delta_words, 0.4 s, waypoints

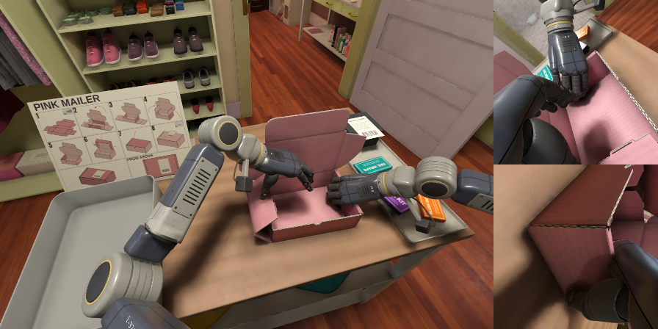R 256 563 392, -2 79 61, -98 11 -18, 5, tips 16 49 123, 20 69 124, 4 69 124, -13 67 121, -28 69 109. L 76 463 338, 13 99 2, -98 13 -12, 96, tips 16 13 123, 21 -105 124, 4 -103 126, -13 -104 122, -30 -100 104. Base. Camera 584, -4 73 68, 100 5 0

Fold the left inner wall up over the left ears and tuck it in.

R right 2 down 10 away 2 tipaway 1 ccw 1 close 5t501514494i500496500m500498500r500500500l500500500 L left 7 up 27 away 1 ccw 1 tipright 1 close 6t499499500i500515501m500511499r500511500l503507503 B500500500
